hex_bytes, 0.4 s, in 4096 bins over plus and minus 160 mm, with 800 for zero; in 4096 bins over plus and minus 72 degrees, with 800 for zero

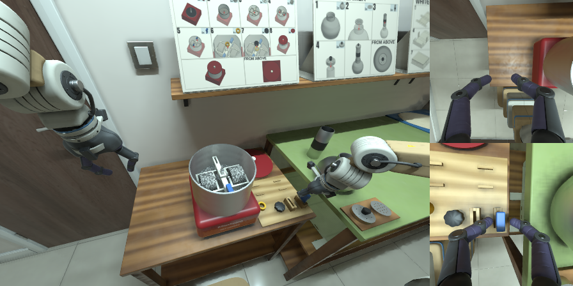R 379 528 336, 6 94 33, 97 -13 21, 31, tips 0 -24 146, 0 23 147. L -255 290 255, -8 97 23, 96 2 27, 35, tips 0 26 146, 0 -26 147. Base. Head -14 38. Camera 615, 0 62 79, 100 0 0

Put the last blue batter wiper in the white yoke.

8007F6808800800800C0C8008008008008008007FE8047FE800800800B6F800800800800800800800800800800800
